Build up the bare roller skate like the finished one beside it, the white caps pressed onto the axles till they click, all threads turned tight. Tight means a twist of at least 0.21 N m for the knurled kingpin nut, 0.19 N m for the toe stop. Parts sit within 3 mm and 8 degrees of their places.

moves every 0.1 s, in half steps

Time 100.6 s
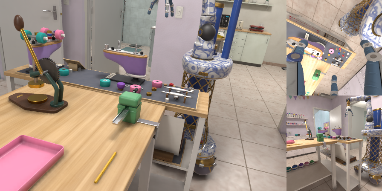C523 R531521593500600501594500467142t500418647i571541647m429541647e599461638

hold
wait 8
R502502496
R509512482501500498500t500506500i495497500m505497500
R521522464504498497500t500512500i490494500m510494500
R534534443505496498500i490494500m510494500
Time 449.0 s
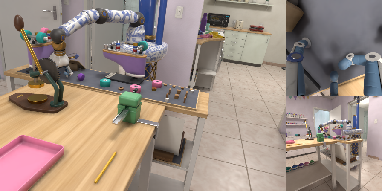C523 R395618558499597524506524403064t500418646i516509608m483509608e438535608

R503500472
R507500479e536582478
R507502490e524550488
Re509518496
hold
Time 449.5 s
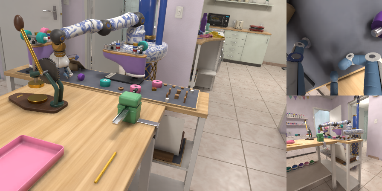C523 R396618554499597524506524403064t500418646i516509608m483509608e445549604

hold
hold
R500480500e507514495
R501460498e513514493
R501446494
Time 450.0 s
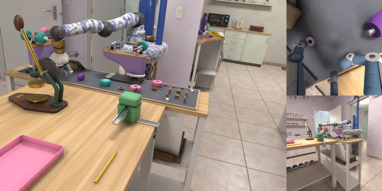C523 R396613553499597524506524403064t500418646i516509608m483509608e446551603

R501440494
R500442496e487438503
R502454496e494456503
R501474498
R501492498
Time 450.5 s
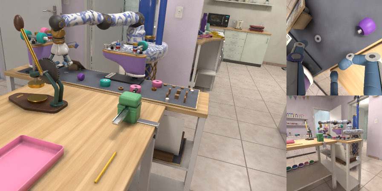C523 R396601552498597524506524403064t500418646i516509608m483509608e445540604

R500498500500500500500
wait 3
Ri501501504m499501504
Ri509505521m492505521
Ri529517537m471517537
Ri544525534m457525534
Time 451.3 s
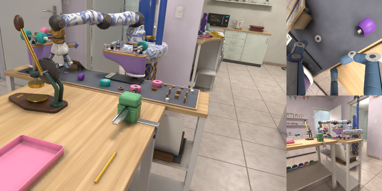C523 R396601552498597524506524403076t500418646i524514629m476514629e444540604

Ri546527518m454527518
hold
hold
Ri506503499m495503499
hold
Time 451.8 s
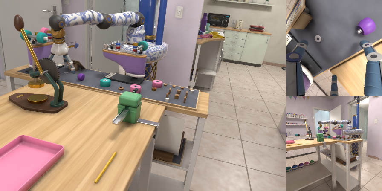C523 R396601552498597524506524403142t500419647i570541647m430541647e444540604

R496498503499506502500t500508500i495497500m505497500e488468510
R496496512496516503500t500514500i489494500m510494500
R496496525494528503500m510494500
R497494532492540507500t500508499i491495499m509495499
R499494533491550509500t500505500i491494500m509494500
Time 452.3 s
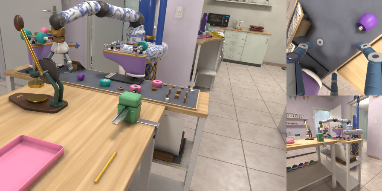C523 R396600557499598520485520403121t500432647i560535647m440535647e438521611

R498494535489558508500t500504500i490494500m510494500
R497496532487562507500t500505500i490494500m510494500
R498498530488562505500t500506500i490494500m510494500
R499500529490564506500t500507500i490494500m510494500
R498500526491564504500t500508500i490494500m510494500
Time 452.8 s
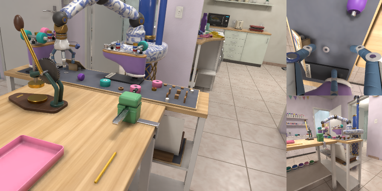C523 R395600565500600510432507427093t500440647i545526647m455526647e436505620

R498502526489562503500t500509500i490494496m510494496
R499504524491558504500t500509500i490494492m510494492
R499506520492550503500t500509500i490494488m510494488
R499510515493542501500t500509498i490494489m510494489
R498512512496532500500t500511493i490495493m510495493
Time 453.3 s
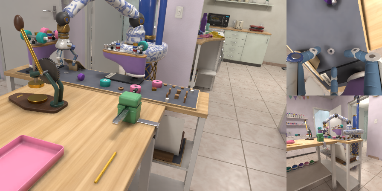C523 R395602571500600501405500470059t500454646i529517636m471517636e437497625

R501512507497520501500t500512489i491495497m509495497
R501512503499512502500t500512488i497499499m503499499
R499510502t500511492i497498500m503498500
R500506500t500508496m502499500
R500502500t500506499
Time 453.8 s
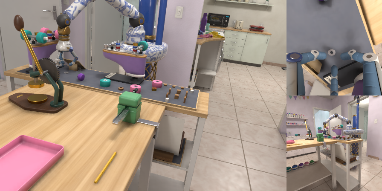C523 R395605572499600500402499481036t500472633i522513633m478513633e438497625

Rt500500501i499499499m501499499
Rt500497501i494496497m506497497
Rt500503500i499500500m501500500
Rt500504499m499500500
Rm497501501
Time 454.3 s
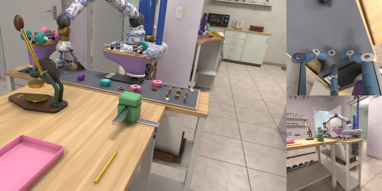C523 R395605572499600500402499481030t500475633i519511632m481511632e438497625

hold
Ri501500500
R501508503
R502526510
R500542513
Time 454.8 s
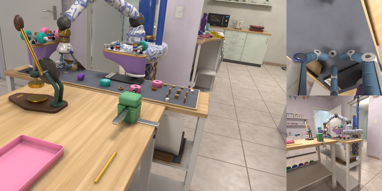C523 R395609573500600500402500481031t500476632i520512633m479512632e437498624

R499546511
R501538507
R503528504
R500516500
R500510500
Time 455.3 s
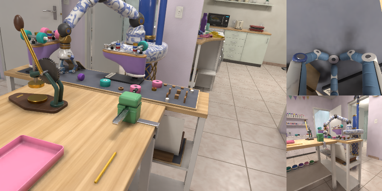C523 R395617574500600500402500481031t500476632i520512633m479512632e435503623

hold
R500502500
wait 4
Rt500504500i496498500m504498500
Rt500505500
hold
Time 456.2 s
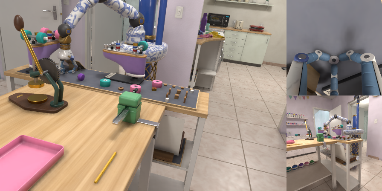C523 R395617574500600500402500481025t500480632i518510632m482510632e435503623

Rt500504500i496498500m504498500
Ri496498500m504498500
Rt500500501i496498500m502499500
Rt500500499i498499498m502499498
Rt500502498i496498497m504498497
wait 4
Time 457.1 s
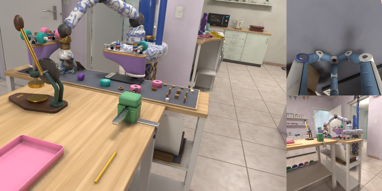C523 R395617574500600500402500481021t500481632i516509632m484509632e435503623

R502494501
R503480499
R507462495501502498500m504498498
R519440490501506498500t500503498i496497497m504497497
R535426484500508500500i495497497m505497497
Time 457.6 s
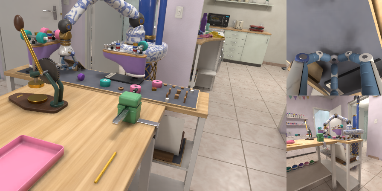C523 R397609573500600500401500483020t500481632i515509632m484509632e438498624

R557414482500510500500t500504498i494496496m506496497
R571410485501514498500
R582412489501518498500
R590416492501520498500t500504497
R595418495499520497500
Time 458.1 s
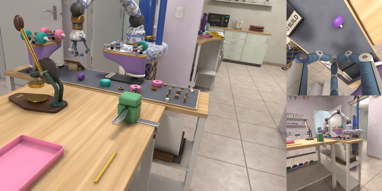C523 R417586570500600500400500497020t500481632i515509632m484509632e454479627

R595418495499520497500
R596420498501520498500
R599422500501520498500e558454537
R602428503501518498500
R601436505501516498500
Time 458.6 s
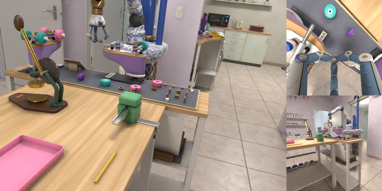C523 R444564570500600499401500516020t500481632i515509632m484509632e472465637

R599448504501514498500
R592460505501512498500
R579474505501508498500
R561484504503506499500
R542492501
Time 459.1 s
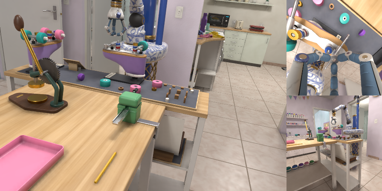C523 R467554571500600499403500526020t500481632i515509632m484509632e483460645

R526496502500502500500
R513498500
R507498499
R503500499501500498500
hold
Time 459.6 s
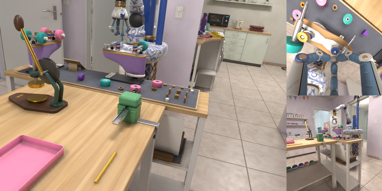C523 R471554571500600500404500527020t500481632i515509632m484509632e484460645

Rm505495496
hold
hold
hold
hold
R500502500
